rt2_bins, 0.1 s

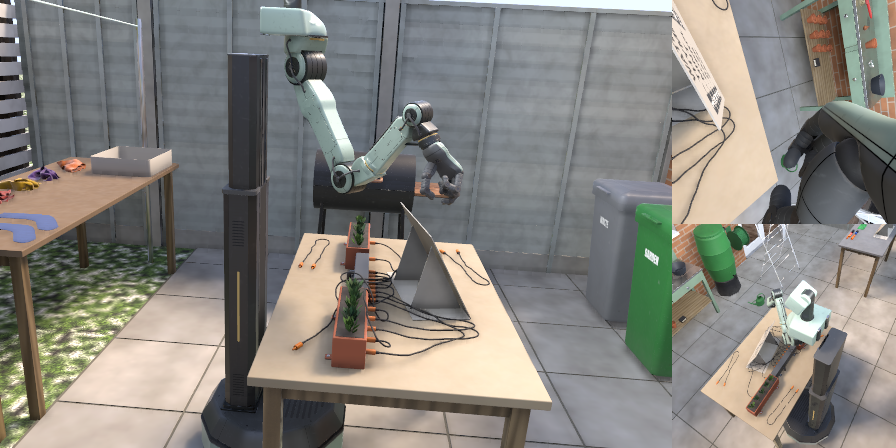R 527 -379 406, -11 -56 -82, 89 31 -33, 13, tips 23 34 128, 24 79 131, 8 53 90, -13 48 80. Base. Camera 342 -1944 803, -6 95 -30, 100 8 5

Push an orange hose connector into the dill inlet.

0 128 128 126 128 128 128 226 128 128 128 128 128 128 128 128 128 128 128 128 128 128 128
